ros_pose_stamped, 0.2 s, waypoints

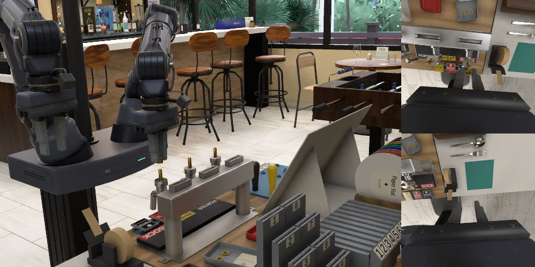R 430 -412 311, 0 0 -100, 0 -100 0, 30. L 475 -152 228, 0 0 -100, 0 -100 0, 16. Base. Camera 1292 -952 579, -63 74 -25, 77 64 -4
right_pose: {position: {x: 0.4304, y: -0.4125, z: 0.3113}, orientation: {x: 1.000, y: 0.001, z: -0.001, w: 0.001}}
right_gripper: {position: 0.0296}
left_pose: {position: {x: 0.4752, y: -0.1518, z: 0.2278}, orientation: {x: 1.000, y: 0.002, z: 0.001, w: 0.001}}
left_gripper: {position: 0.0165}
base: {forward: 0.0000, left: 0.0000, turn_left: 0.000}

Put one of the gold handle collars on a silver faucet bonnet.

right_pose: {position: {x: 0.4305, y: -0.4124, z: 0.3113}, orientation: {x: 1.000, y: 0.001, z: -0.001, w: 0.002}}
left_pose: {position: {x: 0.4755, y: -0.1518, z: 0.2250}, orientation: {x: 1.000, y: 0.002, z: 0.001, w: 0.000}}
left_gripper: {position: 0.0004}
